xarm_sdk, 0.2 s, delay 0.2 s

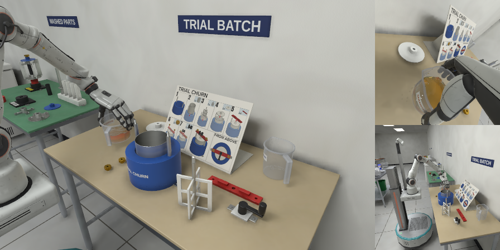R 597 117 104, 0 0 -100, 51 -86 0, 133, tips 22 -10 174, 31 148 175, 6 142 178, -18 142 173, -39 140 150. Base. Camera -45 -884 641, 69 58 -44, 63 -78 -3
arm.set_servo_cartesian([596.9, 117.2, 103.8, 179.9, 0.2, 31.0])
arm.set_gripper_position(832)
arm.move_thumb(21.6, -9.8, 174.2)
arm.move_index(30.6, 148.4, 174.9)
arm.move_middle(6.3, 141.5, 178.0)
arm.move_ring(-17.8, 141.8, 172.7)
arm.move_little(-39.4, 139.7, 149.8)
base.move(0.0, 0.0, 0.0)

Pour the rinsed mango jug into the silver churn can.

arm.set_servo_cartesian([599.2, 123.0, 104.9, 179.7, 0.3, 30.9])
arm.set_gripper_position(737)
arm.move_thumb(18.9, 4.8, 176.2)
arm.move_index(29.2, 133.2, 178.8)
arm.move_middle(6.4, 124.8, 178.0)
arm.move_ring(-17.8, 141.6, 172.7)
arm.move_little(-39.3, 142.3, 149.0)
base.move(0.0, 0.1, 0.0)
